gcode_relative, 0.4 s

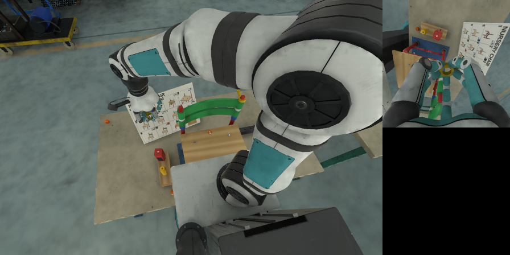R 375 262 488, 1 0 -100, 79 -62 0, 26, tips 0 -19 147, 19 -6 147, 13 18 147, -12 18 147, -19 -6 146. Base. Head -12 62. Camera 4 175 1033, 46 -10 -88, -21 -98 0

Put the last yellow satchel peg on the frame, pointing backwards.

G91 G1 X5.7 Y-50.1 Z42.2 A0.1 B-0.1 C-16.2 S11.4
